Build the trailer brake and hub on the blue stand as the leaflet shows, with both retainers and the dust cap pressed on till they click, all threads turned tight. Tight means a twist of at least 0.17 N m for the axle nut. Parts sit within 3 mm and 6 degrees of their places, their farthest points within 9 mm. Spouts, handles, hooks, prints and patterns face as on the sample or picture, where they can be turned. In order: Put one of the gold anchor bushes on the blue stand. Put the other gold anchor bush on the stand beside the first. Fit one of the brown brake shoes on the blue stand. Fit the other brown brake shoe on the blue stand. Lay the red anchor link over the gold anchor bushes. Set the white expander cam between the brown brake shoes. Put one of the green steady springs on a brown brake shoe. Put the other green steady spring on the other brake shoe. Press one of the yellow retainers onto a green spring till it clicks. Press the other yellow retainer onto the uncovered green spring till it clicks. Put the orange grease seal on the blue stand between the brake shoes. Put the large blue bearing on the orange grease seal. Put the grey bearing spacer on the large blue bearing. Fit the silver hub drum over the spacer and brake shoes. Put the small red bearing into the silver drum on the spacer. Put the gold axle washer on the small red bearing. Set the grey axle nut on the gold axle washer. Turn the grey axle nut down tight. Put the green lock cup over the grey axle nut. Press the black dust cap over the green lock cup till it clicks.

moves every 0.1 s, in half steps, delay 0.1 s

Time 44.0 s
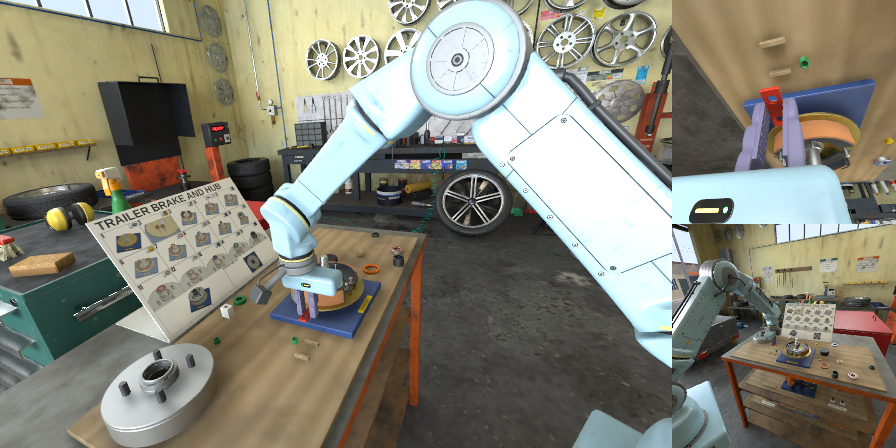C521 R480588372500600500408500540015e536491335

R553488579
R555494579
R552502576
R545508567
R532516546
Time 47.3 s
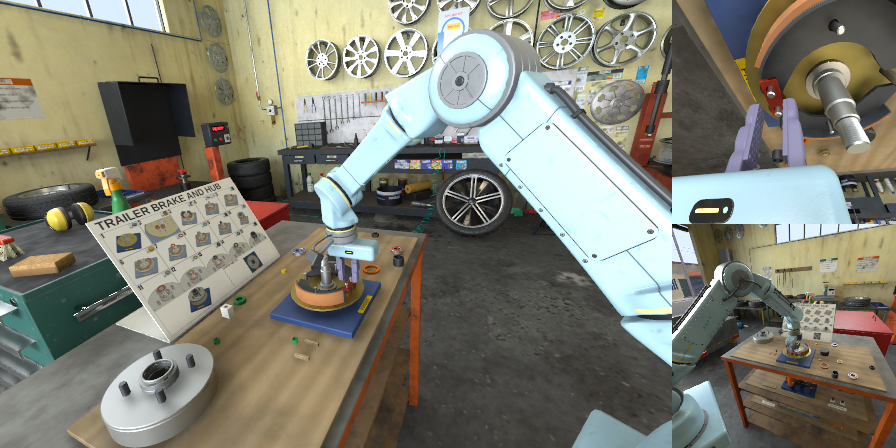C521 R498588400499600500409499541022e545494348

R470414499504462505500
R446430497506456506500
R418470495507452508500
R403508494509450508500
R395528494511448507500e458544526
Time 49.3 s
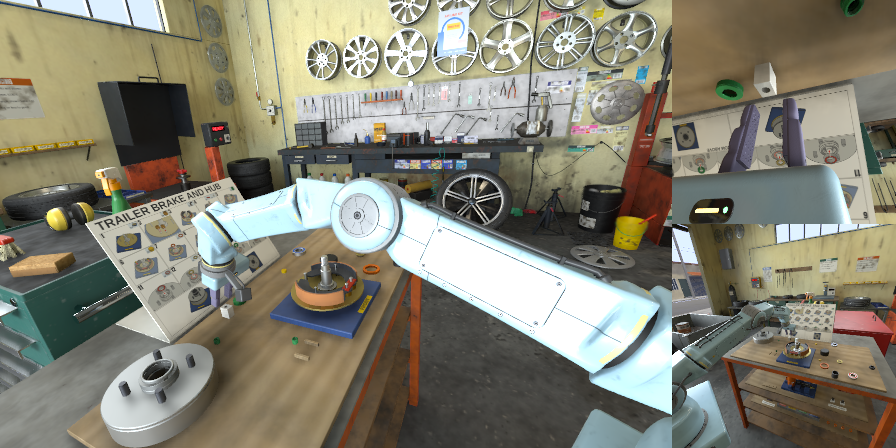C521 R425597395473595514454500411026e511535351

hold
R506514504500498500500
R511528507500496500500
R508530506
R503522501
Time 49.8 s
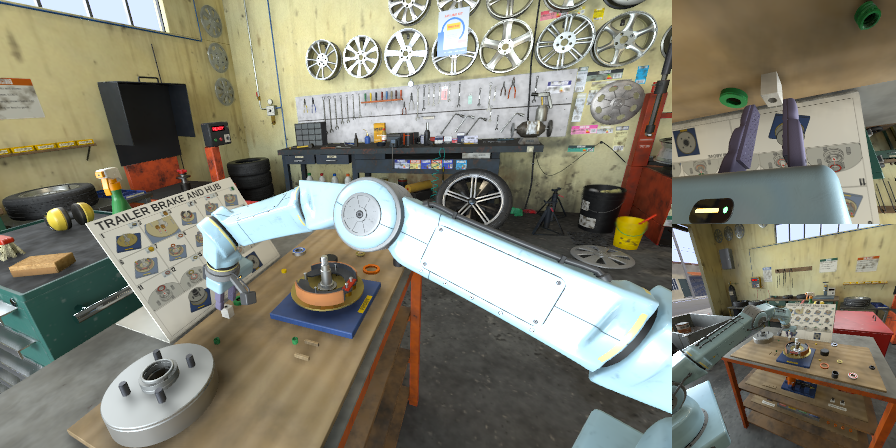C521 R427601396472595514455500410026e512535352

R500512500
hold
hold
R500500500500500500481
hold
hold
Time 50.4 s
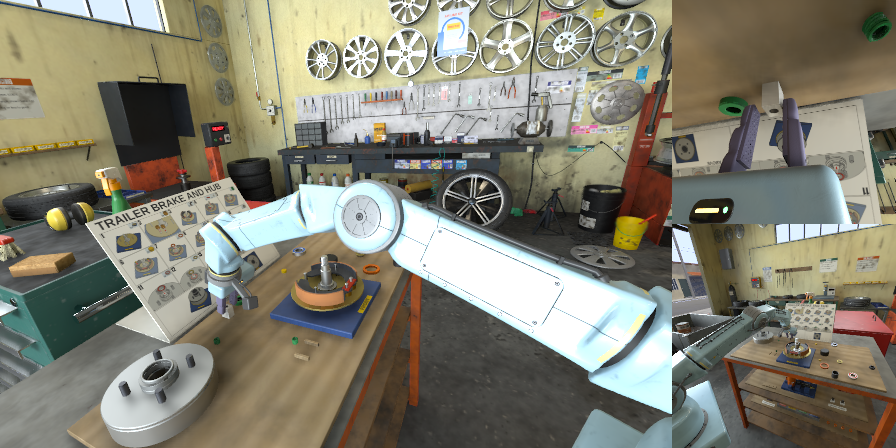C521 R427603396472595514455500410024e512536353

R500500500
hold
hold
hold
hold
R500484500
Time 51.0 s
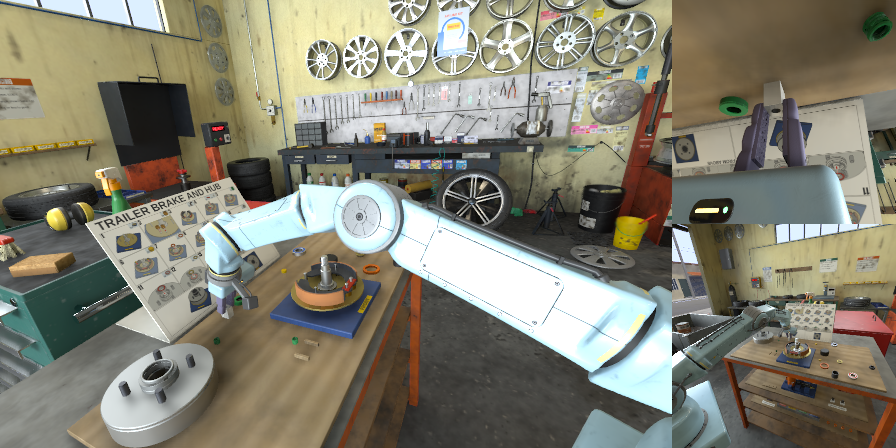C521 R427603396472595514455500410016e512536353

R504468501
R525460506500498500500
R549460515
R570458521498498501500
R581460522
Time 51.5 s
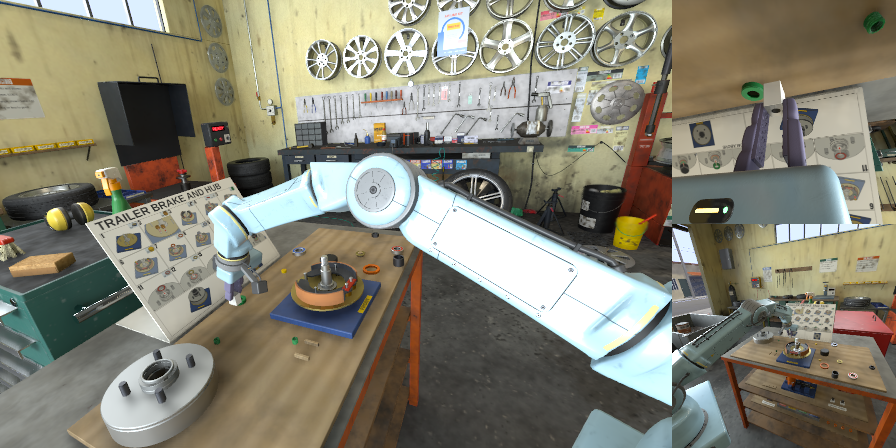C521 R434595398472595513456500410016e517528354

R586462525e577434523
R588464524500498500500e576440521
R586464525
R586464525499498503500
R581472522499498503500
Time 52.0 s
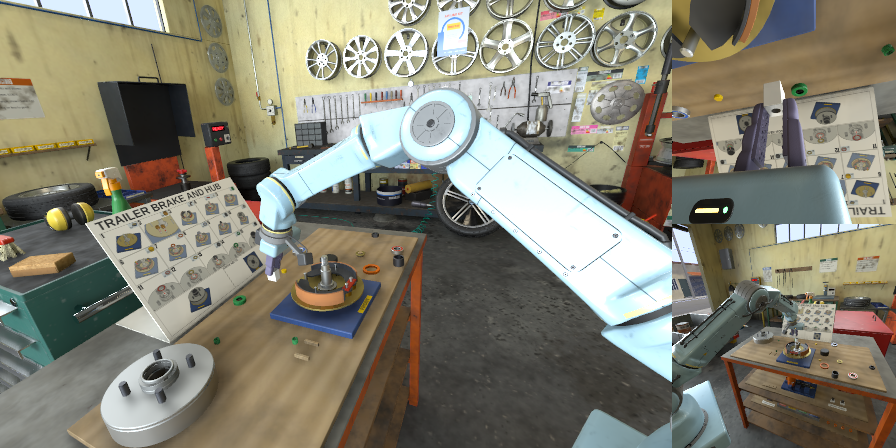C521 R458584405471595513458499409016e537510359

R575482522500498500500
R556498515
R535512510500498500500
R514512504
hold
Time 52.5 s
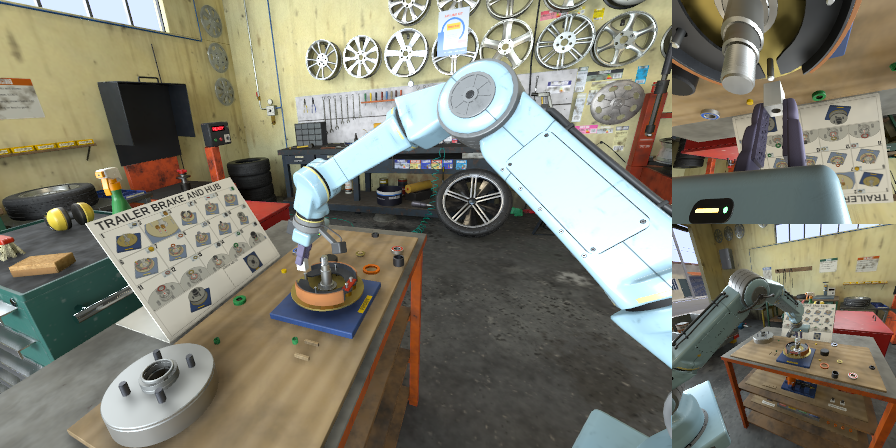C521 R473583409470595512459499409016e551502361

hold
R501504502500502500500
R503508501
R502510499498502501500
R502510499
R500510500
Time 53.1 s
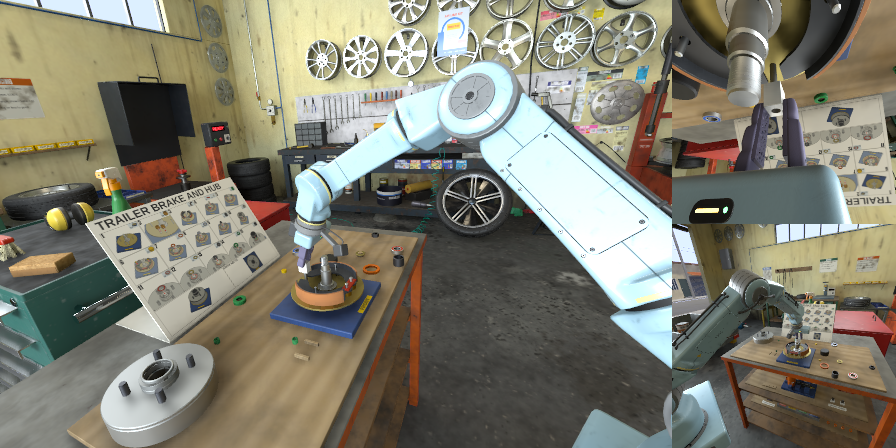C521 R473584409470595512458498409016e551503362

R500512500
R500520500
R500528500
R500524500
R500516500
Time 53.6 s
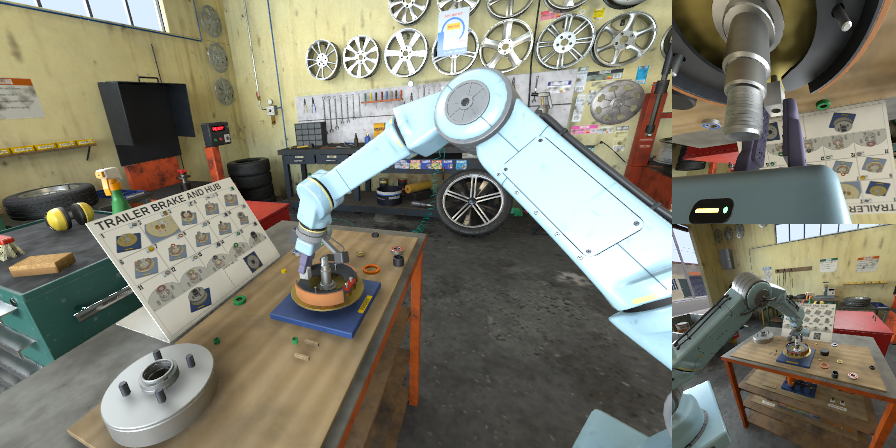C521 R474589410470595512458498409016e550505363

R500512500
R500510500
hold
R500500500
hold
